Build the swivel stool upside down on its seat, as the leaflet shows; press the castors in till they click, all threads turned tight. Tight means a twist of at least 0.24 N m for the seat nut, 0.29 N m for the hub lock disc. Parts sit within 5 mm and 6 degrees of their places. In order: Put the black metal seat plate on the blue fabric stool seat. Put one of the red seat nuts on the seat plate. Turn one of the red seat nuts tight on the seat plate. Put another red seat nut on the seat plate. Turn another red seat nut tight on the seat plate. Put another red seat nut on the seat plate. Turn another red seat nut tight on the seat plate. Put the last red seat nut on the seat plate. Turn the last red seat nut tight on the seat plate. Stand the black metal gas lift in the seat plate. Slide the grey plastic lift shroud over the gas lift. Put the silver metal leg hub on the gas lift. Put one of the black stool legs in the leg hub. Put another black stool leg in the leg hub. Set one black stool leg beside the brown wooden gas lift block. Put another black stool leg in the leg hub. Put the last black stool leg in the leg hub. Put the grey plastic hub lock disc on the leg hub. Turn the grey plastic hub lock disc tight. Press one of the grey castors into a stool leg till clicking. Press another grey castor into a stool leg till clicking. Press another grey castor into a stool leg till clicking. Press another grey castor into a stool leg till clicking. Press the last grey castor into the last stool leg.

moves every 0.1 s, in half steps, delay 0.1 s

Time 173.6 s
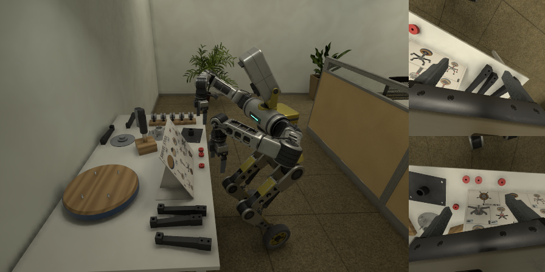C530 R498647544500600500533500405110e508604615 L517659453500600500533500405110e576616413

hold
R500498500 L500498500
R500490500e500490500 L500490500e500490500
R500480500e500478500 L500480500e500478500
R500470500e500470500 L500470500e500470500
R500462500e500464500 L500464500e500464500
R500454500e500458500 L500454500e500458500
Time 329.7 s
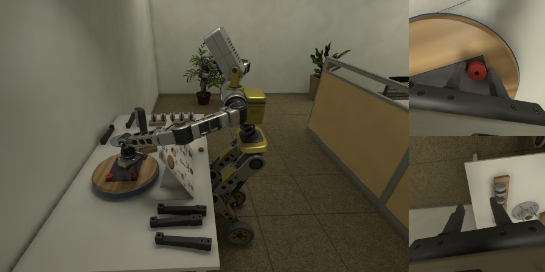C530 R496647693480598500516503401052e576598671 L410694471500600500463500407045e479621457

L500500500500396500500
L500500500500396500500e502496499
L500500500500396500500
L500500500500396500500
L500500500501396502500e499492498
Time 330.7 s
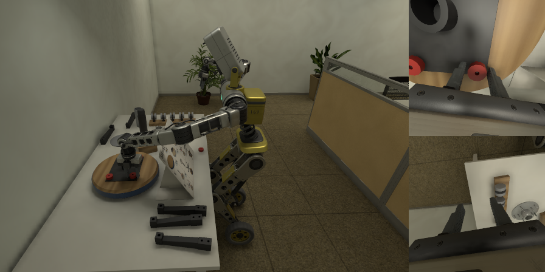C530 R496647693480598500516503401052e576598671 L410694471500600500600500502045e479621457

L500500500500396500500
L500500500500398500500
L500502500500404500500
L500500500500440500500
L500500500500480500500
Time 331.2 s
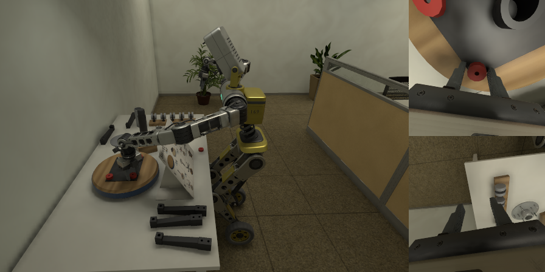C530 R496647693480598500516503401052e576598671 L410694471500600500560500580045e478621457

hold
L500500500
L500500500500500500495
hold
L500498500500500500495
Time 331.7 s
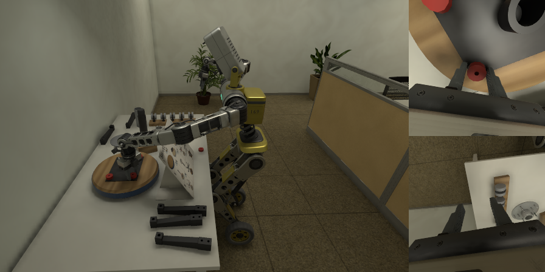C530 R496647693480598500516503401052e576598671 L410694471500600500556500583040e479621457

hold
L500500500500500500495
hold
L500500500500508500495
L500500500500544500500e500494500
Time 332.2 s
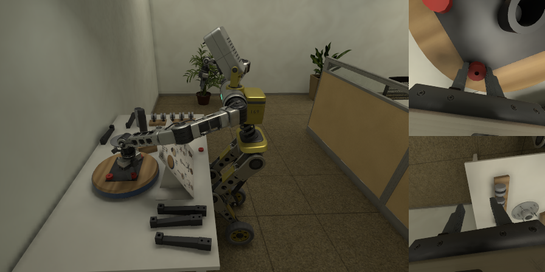C530 R496647693480598500516503401052e576598671 L410694471500600500557500582033e479621457

L500502500500582500500
L500502500500600500500
L500502500500602500500
L500502500500602500500e500498500
L500500500500604500500
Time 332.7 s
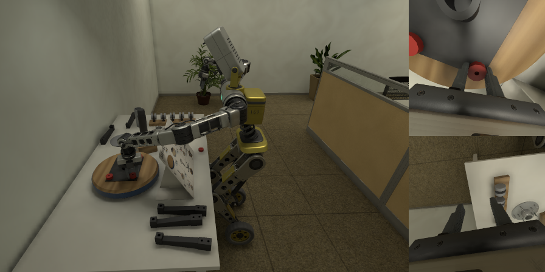C530 R496647693480598500516503401052e576598671 L410694471500600500599500516033e479621457

L500500500500604500500
L500502500500604500500
L500502500500604500500e502500499
L500502500500604500500
L500502500500604500500
